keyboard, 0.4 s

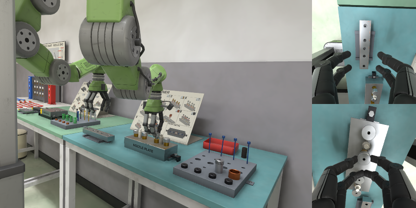R 1 232 882, 2 100 0, -45 1 -89, 22, tips 18 -19 146, 18 19 146, -18 5 142, -18 -5 142. L -293 170 1043, 0 100 0, 63 0 78, 60, tips 18 38 147, 18 -38 147, -18 -38 147, -18 38 147. Base. Camera 299, 1 12 99, 100 -6 0

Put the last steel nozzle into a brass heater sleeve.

R> a1 f9 x15
